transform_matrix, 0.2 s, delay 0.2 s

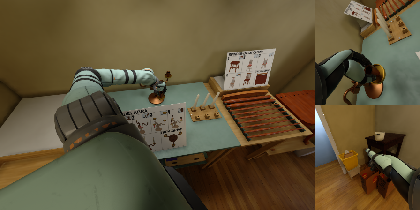R 278 -707 337, 74 6 -67, 8 -100 0, 0, tips 54 81 67, 19 68 88, 4 70 94. L 404 529 201, -1 2 -100, -100 -6 1, 24, tips 12 -21 105, 20 -56 105, 6 -57 105. Base. Head 54 50. Camera 38 63 786, 37 52 -77, 81 -59 0
right matrix: 0.664 0.084 0.743 0.278 0.055 -0.996 0.063 -0.707 0.746 -0.001 -0.666 0.337; gripper: 0.000; thumb: 0.054 0.081 0.067; index: 0.019 0.068 0.088; middle: 0.004 0.070 0.094
left matrix: 0.063 -0.998 -0.007 0.404 -0.998 -0.063 0.024 0.529 -0.025 0.005 -1.000 0.201; gripper: 0.024; thumb: 0.012 -0.021 0.105; index: 0.020 -0.056 0.105; middle: 0.006 -0.057 0.105
base: 0.000 0.000 0.000
head: 0.943 0.873

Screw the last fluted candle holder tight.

right matrix: 0.665 0.084 0.742 0.278 0.055 -0.996 0.063 -0.708 0.745 -0.001 -0.667 0.337
left matrix: -0.630 -0.777 0.001 0.404 -0.776 0.630 0.033 0.532 -0.026 0.020 -0.999 0.203; gripper: 0.009; thumb: 0.013 -0.030 0.103; index: 0.020 -0.053 0.104; middle: 0.006 -0.052 0.104
head: 0.942 0.873
